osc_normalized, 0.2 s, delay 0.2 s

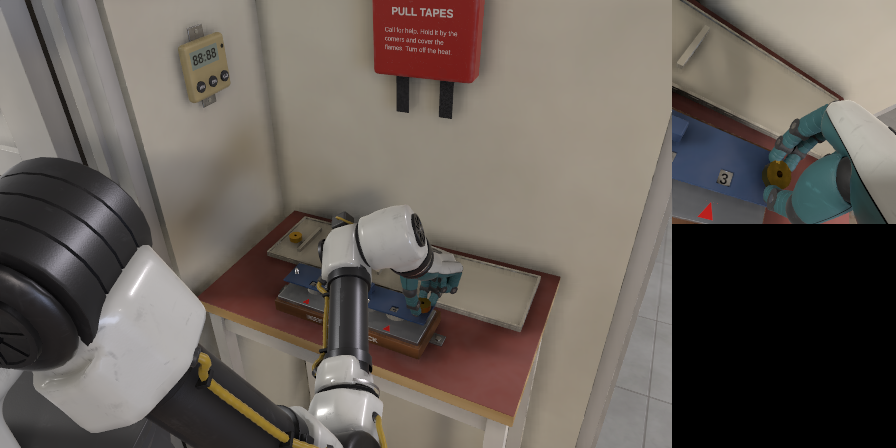R 459 -406 934, 1 0 -100, 86 -51 1, 19, tips 14 29 124, 24 63 126, 6 63 126, -10 43 56, -22 42 51. Base. Camera -214 -405 1525, 82 16 -54, 15 -99 -6

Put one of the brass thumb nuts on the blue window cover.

[-0.002, -0.001, -0.004, -0.006, 0.000, -0.600, 0.90, 0.000, 0.000, 0.000, 0.000, 0.000, 0.000, 0.000, 0.000, 0.000, 0.000, 0.000, 0.000, 0.000, 0.000, 0.000, 0.000, 0.000, 0.000]
